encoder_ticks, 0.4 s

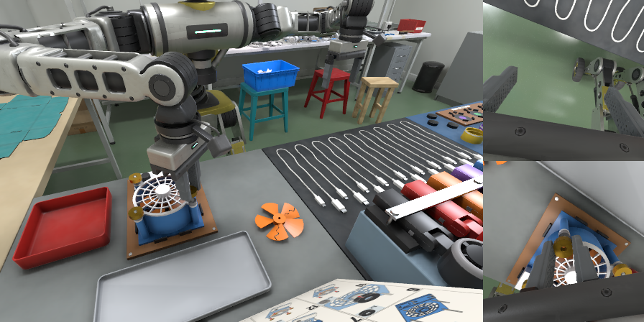R joints 91 44 -92 100 -89 89 -163, 456 -191 910, 0 0 -100, 62 -79 0, 22. L joints 122 100 -105 132 -83 106 -146, 266 381 972, 0 0 -100, 0 -100 0, 110. Torso joints 368. Base. Camera 789 -259 1223, -70 38 -60, 47 88 0
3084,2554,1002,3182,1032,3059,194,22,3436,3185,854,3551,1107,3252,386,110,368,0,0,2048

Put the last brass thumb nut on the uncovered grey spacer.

3073,2551,997,3177,1022,3047,196,0,3437,3185,854,3551,1107,3252,386,110,368,0,0,2048
